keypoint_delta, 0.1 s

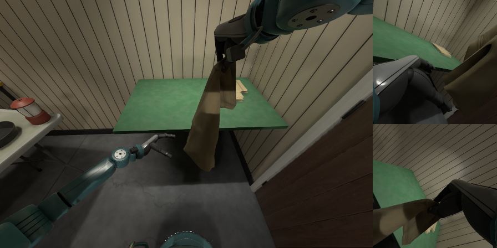R 100 129 360, 10 91 41, -41 -34 85, 0, tips 15 37 125, 17 52 126, 6 45 62. L -74 507 356, 95 32 -5, -6 0 -100, 96, tips 15 10 124, 21 -104 125, 4 -105 125. Base. Head 0 45. Camera 564, 0 71 71, 100 0 0

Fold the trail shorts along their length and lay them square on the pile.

R505499499495502498487499504t504534483i507467481m500500500 L500500505498499495503499494t500500500i500500500m500500500 E499500
